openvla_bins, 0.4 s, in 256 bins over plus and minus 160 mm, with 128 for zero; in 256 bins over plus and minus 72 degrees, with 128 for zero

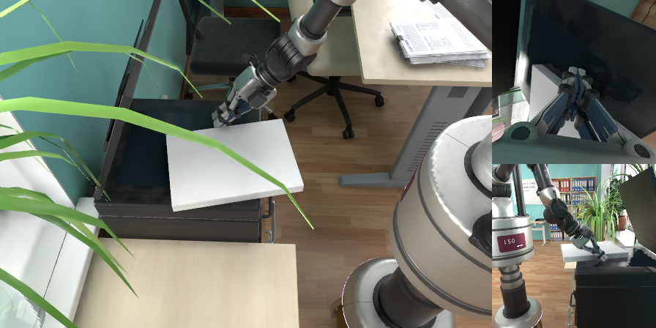R -66 -115 997, -69 54 48, 69 31 65, 0. Camera 1061, 0 -60 -80

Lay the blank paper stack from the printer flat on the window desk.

129 128 128 128 128 128 0
